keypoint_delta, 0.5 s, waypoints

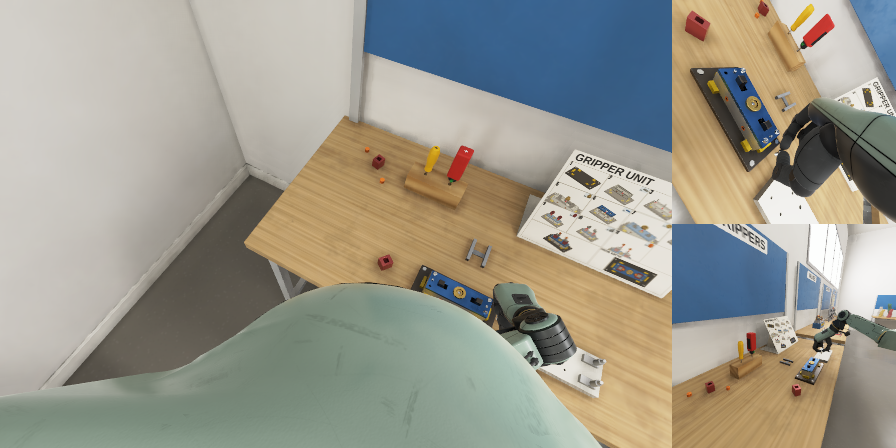R 419 840 223, 21 97 -10, 14 7 99, 0, tips 22 41 129, 26 64 131, 8 54 76, -13 52 67. Base. Camera 942, 0 86 51, 100 0 0

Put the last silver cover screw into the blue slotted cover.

R377507567515501528488501533t501508496i501493496m500499501r500500500 B500500500
